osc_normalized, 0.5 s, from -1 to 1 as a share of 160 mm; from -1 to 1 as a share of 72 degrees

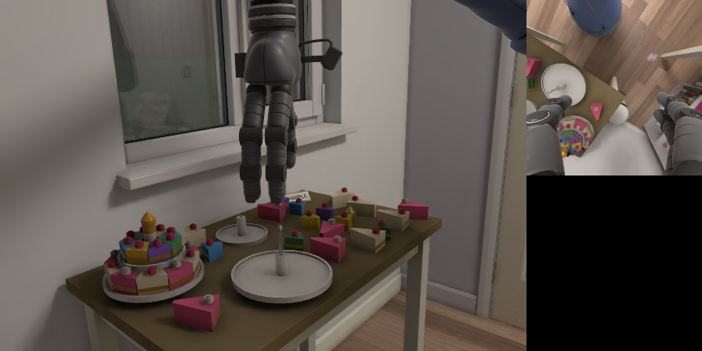R 652 237 304, 0 0 -100, 0 100 0, 142, tips 0 -83 177, 15 81 179, -15 81 179. Base. Camera 538 789 441, 23 -94 -25, -97 -22 -4

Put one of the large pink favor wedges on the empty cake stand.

[-0.002, 0.000, 0.006, 0.000, 0.000, 0.000, -0.43, 0.000, 0.062, -0.001, 0.000, -0.115, -0.002, 0.000, -0.115, -0.002, 0.000, 0.000, 0.000]
